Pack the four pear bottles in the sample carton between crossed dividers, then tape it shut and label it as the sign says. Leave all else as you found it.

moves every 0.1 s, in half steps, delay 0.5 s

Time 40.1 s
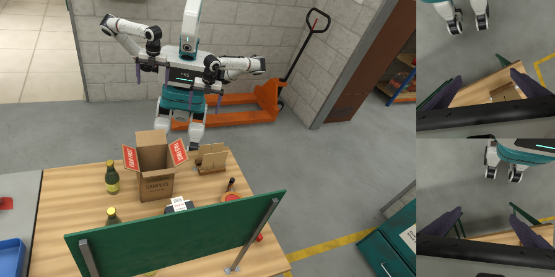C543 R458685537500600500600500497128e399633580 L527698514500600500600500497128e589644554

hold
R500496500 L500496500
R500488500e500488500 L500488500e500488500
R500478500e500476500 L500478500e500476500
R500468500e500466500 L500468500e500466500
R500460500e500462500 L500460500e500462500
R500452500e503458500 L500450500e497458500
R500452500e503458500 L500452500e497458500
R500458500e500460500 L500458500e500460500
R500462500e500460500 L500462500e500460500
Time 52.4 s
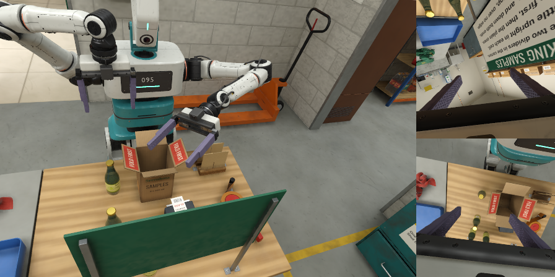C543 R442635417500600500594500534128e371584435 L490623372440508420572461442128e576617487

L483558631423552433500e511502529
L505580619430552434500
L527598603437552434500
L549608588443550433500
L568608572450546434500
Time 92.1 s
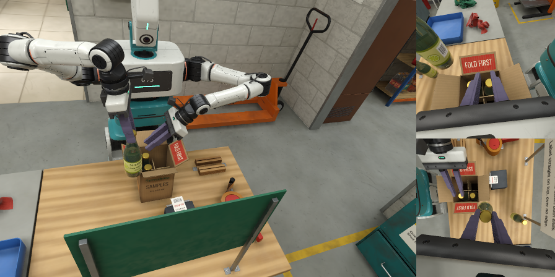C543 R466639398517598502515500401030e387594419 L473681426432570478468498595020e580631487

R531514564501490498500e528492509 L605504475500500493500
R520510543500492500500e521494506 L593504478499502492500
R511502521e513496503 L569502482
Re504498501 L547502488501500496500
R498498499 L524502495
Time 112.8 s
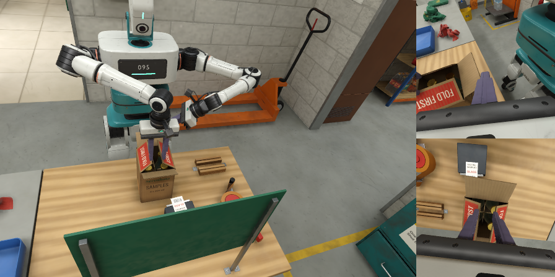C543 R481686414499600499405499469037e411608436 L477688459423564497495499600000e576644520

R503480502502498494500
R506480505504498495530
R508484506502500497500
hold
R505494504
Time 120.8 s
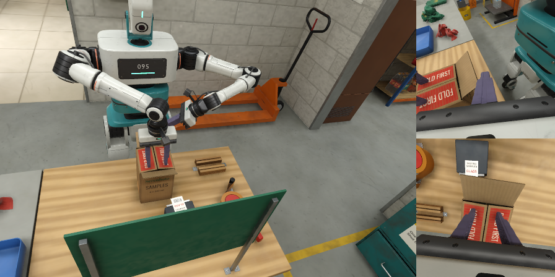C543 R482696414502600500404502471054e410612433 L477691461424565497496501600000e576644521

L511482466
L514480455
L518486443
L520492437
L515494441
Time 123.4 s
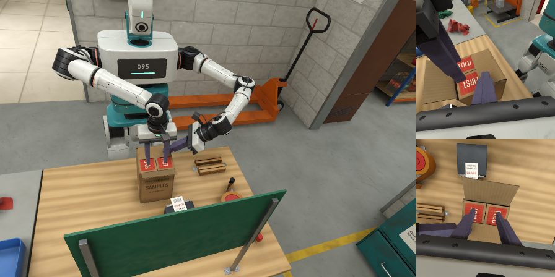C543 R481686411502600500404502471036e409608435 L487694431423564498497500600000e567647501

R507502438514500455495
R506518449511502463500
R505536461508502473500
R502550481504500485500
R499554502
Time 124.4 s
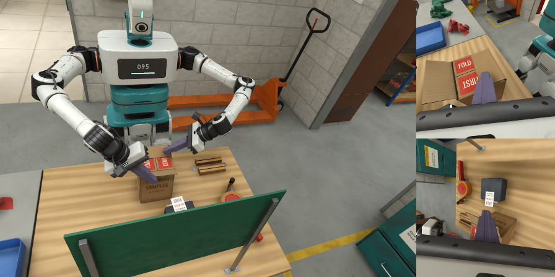C543 R483687385555582517422557476000e390631425 L487694431423564498497500600000e567647501

R483500565e459480511
R481506561e461486511
R482516559e466494509
R484526551
R487534543
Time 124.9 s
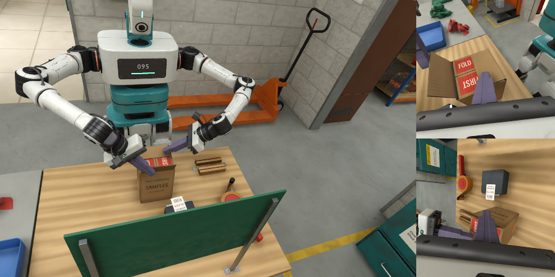C543 R479685398555582516422557476000e377625427 L487694431423564498497500600000e567648501

R491536528
R493530515 L500500503
R490500500 L508482509
R484470488 L517460518
R481450478 L523446523501498498500
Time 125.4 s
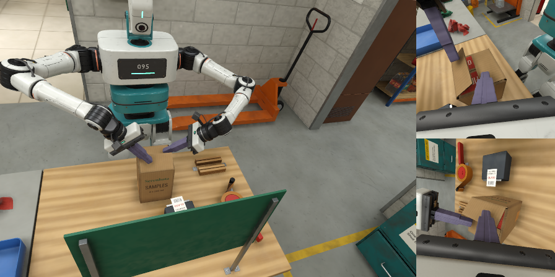C543 R475689413555582515422557476000e368624429 L487694430423564498497500600000e567647501

R481450478500498500510 L527446521504494498510
R487460485498494496507 L533464510511484496507e512470524
R490474490496488489513 L539488495519472492512e510468523
R495486496493482482500 L549508482524460488500e508478519
R496494502491476478516 L561524473527450485519e509482522
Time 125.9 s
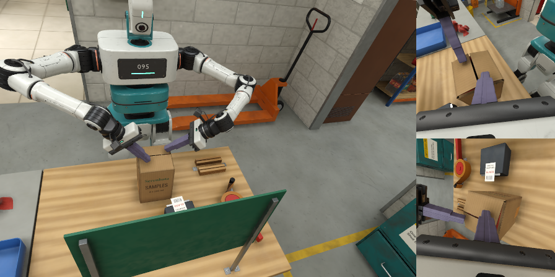C543 R472688414555582517422557476000e365623430 L489688433423564498497500600000e570644505

R496494505486470472500 L573536467527444485500
R492496507483466467525 L582544465525438484517
R492496507481466463500 L587548458523436483500
R490496507478468460514 L591552456519434482508
R487496507475470461500 L598556454515432481500
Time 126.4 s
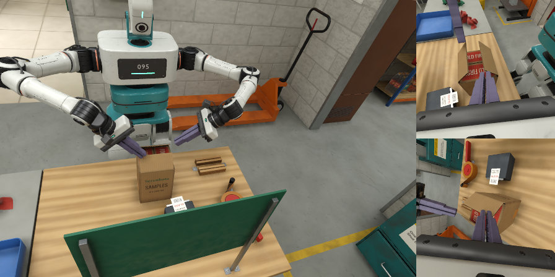C543 R469680411561577520431563465004e360627431 L501683432430571489471486595004e573637511

R487494507475472461513 L601558454512432481508e497484498
R485494506472476461500 L602558452508432483500e494488491
R482496504470478460513 L605558452502434484507e492494484
R482496504469482461500 L605560452495436484500
R482496504468484460505 L606558450491438483500
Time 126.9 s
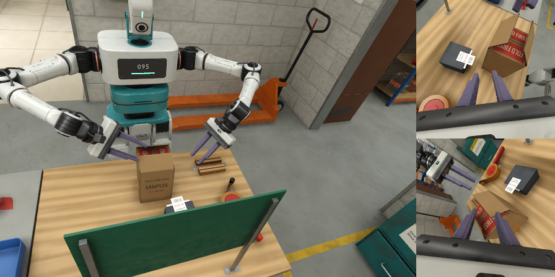C543 R466679413576559528469571437053e350641434 L524696422455584471420477556035e574634514

R481494505466486462500e475528523 L602558452486444482500
R479496501466490462500 L598558451483450482500
R479496501465492463500 L586554453479458484500
R479496501465496463500 L573550457479468484500
R480496503469498469500 L553540467483478489500
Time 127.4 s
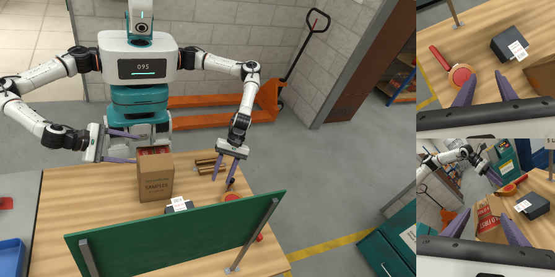C543 R462678414588536532508554416084e343652440 L553713408492589456401490497050e571633509

R483498502474500475500 L534528476488486493500
R487498500480500480500 L518514486492492494500
R491498498485500486500 L504506495
hold
R499500502
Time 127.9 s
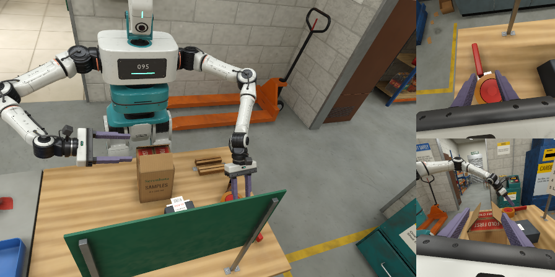C543 R456676415594514530528517405084e337660446 L577727396524580445409500459050e567641500

hold
hold
L510518487500502500497
L518536473
L519540469500502500500
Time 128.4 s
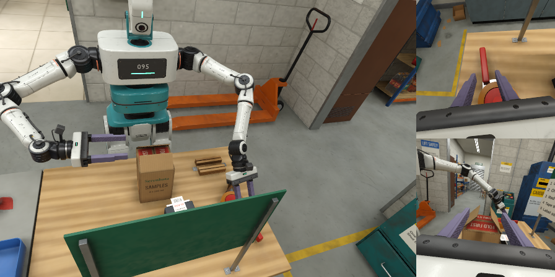C543 R453676415596506529529500404084e336662448 L580730394529577443411500454050e566643499

L517536471
L515532474
L511530476
L511528479
L510526480
L507516488
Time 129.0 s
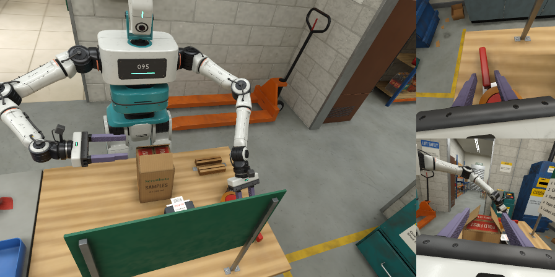C543 R453676415596506529529501404084e336662448 L584737389528577443410500456047e560650492

hold
hold
L500500500500500500460
L500500500500500500460
L498500499500500500460
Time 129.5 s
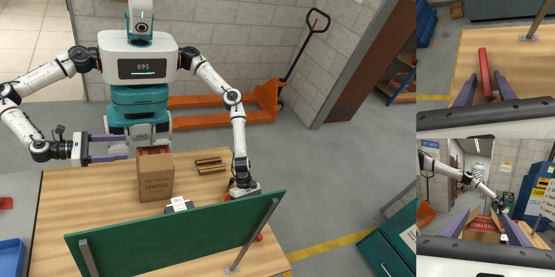C543 R453676415596506529529501404084e336662448 L587745383528577443410500456047e553660487

L500500500
L500500500500500500460
L500500500500500500476
hold
hold
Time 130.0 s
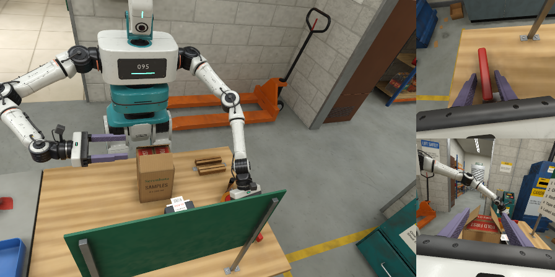C543 R453676415596506529529501404084e336662448 L587745382529577443410500456046e553660487

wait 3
L499484504
L497466508
L491454508500500507500
L486454509498498516500
L480460507494496528500e529476525
L472462504489494537500
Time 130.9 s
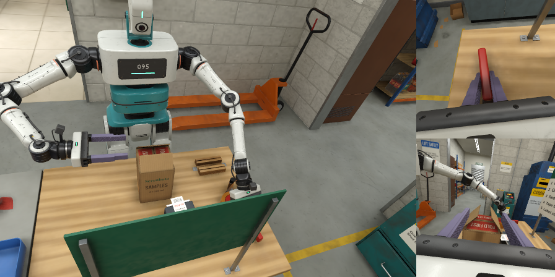C543 R453676415596506529529501404084e336662448 L587745382529577443410500456022e554659487

L459452504485498546500
L445434503482502554500
L433414502476510555500
L423400502471518548500
L422390503465522536500
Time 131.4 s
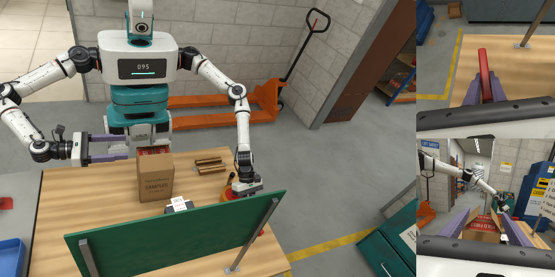C543 R453676415596506529529501404084e336662448 L584734384519577439412485454022e562651494

L422388500461524525500
L422388500459522514500
R504502501 L423388502458518506500
R522510507 L423388502457512500500
R542522514 L426390501457508497500
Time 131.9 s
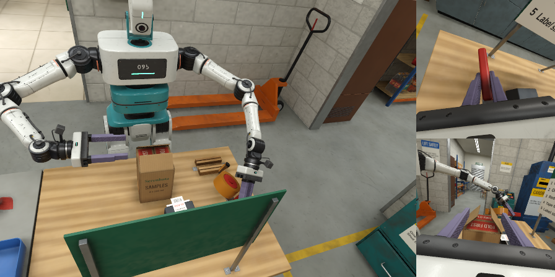C543 R453676415596506529529501404084e336662448 L567713384481561423426439470022e571655511

R552532517500502500500 L425394503457504497500
R552536517e525520487 L425394503458498496500
R540544513e523520490 L422394506458496493500
R525550507e519522495 L422396510457494490500
R510544503 L420402512457492487500
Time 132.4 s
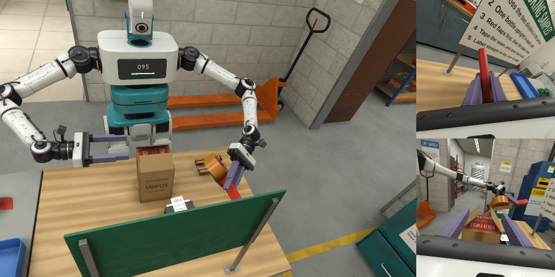C543 R457678416596506529529501404084e338664447 L546682385464525410428431509022e574661521

R503538502 L418404515457490484500
R500534500 L417408520456486482500
R500534500 L413412524456482482500
R498526499 L410418529457480484500
L409426534461478488500
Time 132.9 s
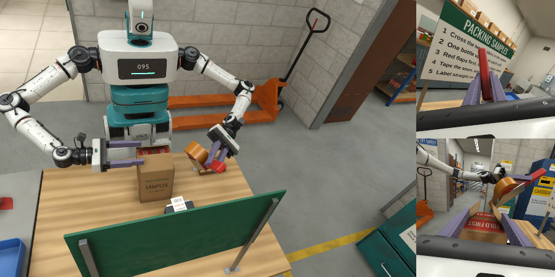C543 R467688420596505528528500404084e344670444 L524653386468488406422447533022e573662519

L406436537466476494500
L406444541469474501500
R497514500 L403456544474470505500
L404466547480466507500
L409480546487460510500
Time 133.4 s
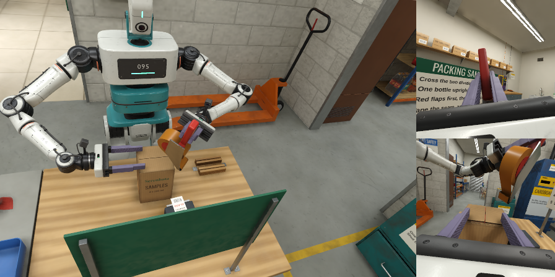C543 R468693420596504528528500404084e345673445 L500630393478454414409477535022e565664504

L420492545494454508500
L441504538501456506500
L461512528506462505500e395512475
L479510517508472503500e428502485
L490508507506482502500
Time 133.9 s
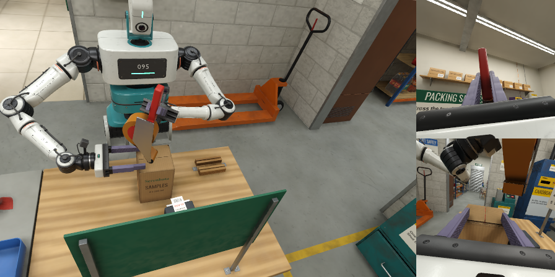C543 R468693420596504528528500404084e345673445 L474617406503434425402483511022e536676481

L496504502502492501500
L498500499499498502500
hold
L501498498
hold
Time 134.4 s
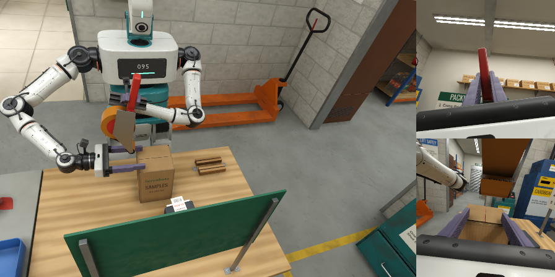C543 R468693420596504528528500404084e345673445 L461619414532437429405480476022e511679475

hold
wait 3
L504522498
L506546499
L506560499499498502500
L504562501499498504500
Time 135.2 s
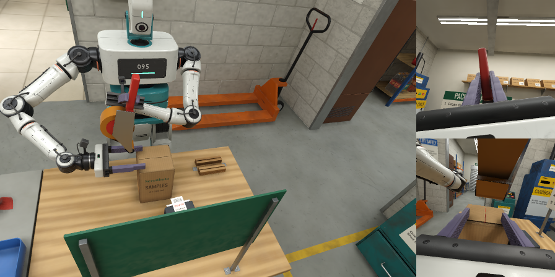C543 R468693420596504528528500404084e345673445 L461620414534437430406479474022e510680475

L503564500
L503562500e503520515
L506560499e503516512
L503556500e500518513
L501548498
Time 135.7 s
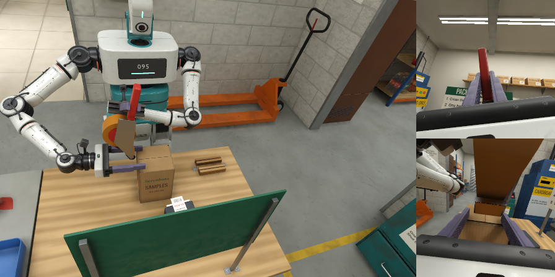C543 R468693420596504528528500404084e345673445 L462632414535437430406478473022e511685478

L504538498e498522519
L512520501e507522520
L519506505500500500500e517516518
L522498504e523508513
L520494503500500497500
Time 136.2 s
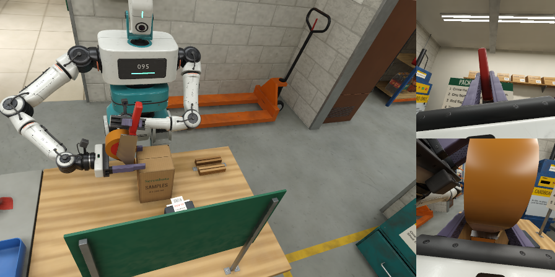C543 R468693420596504528528500404084e345673445 L462648415535437430406478473022e511691482

L516484502
L513474500
L508466499503498492500
L508464499
L507466498502498491500
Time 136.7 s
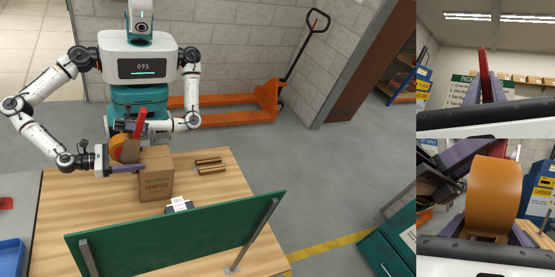C543 R468693420596504528528500404084e345673445 L466651416536438430407475474022e513694486

L505468496502498491500
L502468497
L504472498500498493500
L513486500501500496500
L520500503499500502500
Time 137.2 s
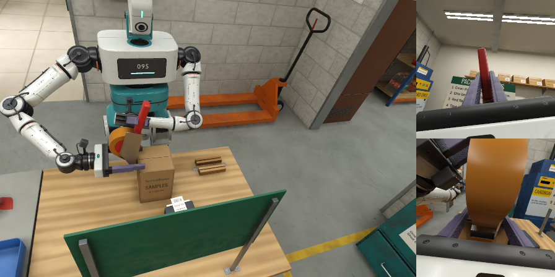C543 R468693420596504528528500404084e345673445 L467643416537438430407474474022e514693485

L526508505499498502500
L531512506500498500500e530500507
L538512506502498501500e538500509
L545512507501498498500
L547510508501498498500
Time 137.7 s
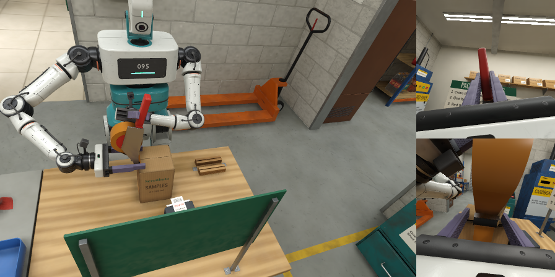C543 R468693420596504528528500404084e345673445 L469638417537438431407473474022e515691484

L547508508500498497500
L547506508501498496500
L547508508502496497500
L545514507503498500500
L541520506500500503500
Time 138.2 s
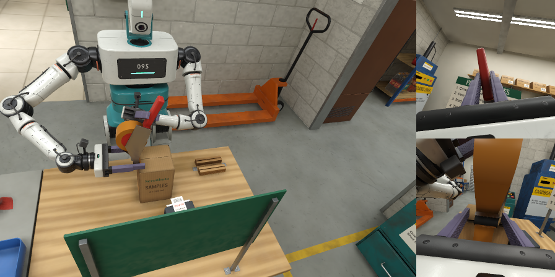C543 R468693420596504528528500404084e345673445 L478640420543441432411463475024e520693486

L538522506501498506500
L539524505502498507500e516522532
L541526506501498506500e518524536
L540526508501498506500e524514528
L538526506501500506500
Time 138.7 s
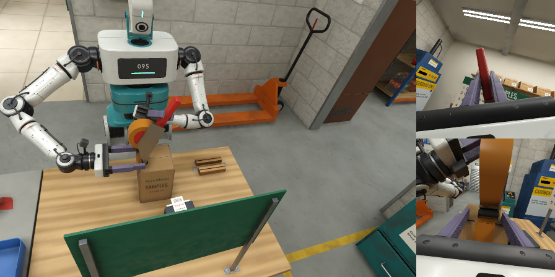C543 R468693420596504528528500404084e345673445 L490640423548442434413456477024e528694491

L538526506502500504500
L540526508504498505500
L539526505504498505500e520512533
L539526505502500504500e517520541
L538524506502500504500e519516537
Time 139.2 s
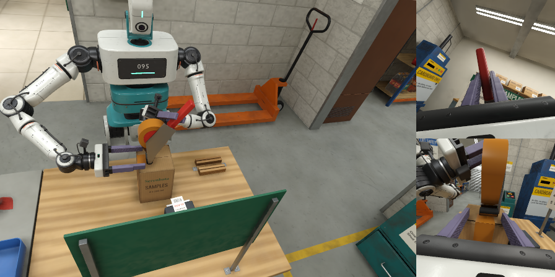C543 R468693420596504528528500404084e345673445 L501644426555446437420443479024e531698497

L538524506502498504500
L538524506502498504500
L540522508501500506500
L540522508501500506500
L538520509501500506500
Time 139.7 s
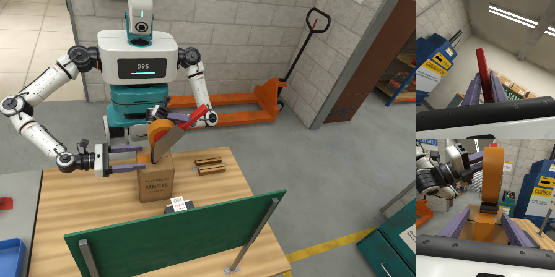C543 R468693420596504528528500404084e345673445 L512648429562451438428433481024e534702504

L540522508501500508500
L540520508501500508500
L540520508500498507500e524494521
L537520508498498509500e524494521
L537520508498500509500
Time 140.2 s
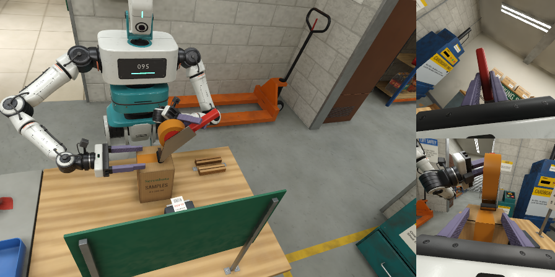C543 R468693420596504528528500404084e345673445 L523652432567457440436425483024e539703511

L535522507498500509500
L532522507500500507500
L532524507500500507500
L531524506498500509500
L530524507498498509500
